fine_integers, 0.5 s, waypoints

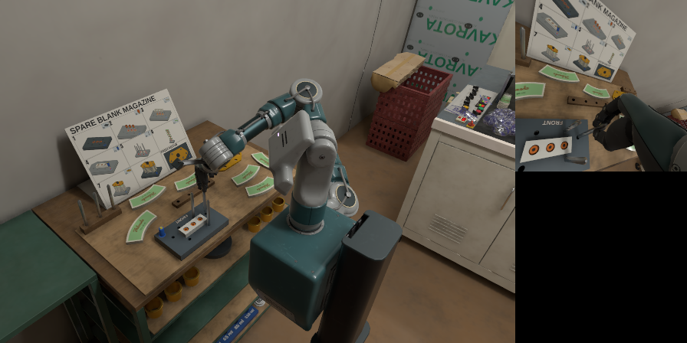R 471 -103 152, 0 0 -100, 85 -52 0, 1, tips 15 37 124, 24 52 125, 6 54 125, -10 42 58, -22 41 53. Base. Camera -206 537 936, 47 -64 -61, -78 -62 5
47081,-10321,15198,-27370,-15409,6,89,1525,3747,12376,2390,5248,12513,619,5424,12481,-1037,4212,5776,-2183,4124,5261,0,0,0

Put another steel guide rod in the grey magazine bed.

47036,-10450,14777,-27314,-15398,84,1,1532,4318,12194,2366,5025,12414,599,5041,12295,-1053,4208,5783,-2150,4123,5249,1,-51,-2
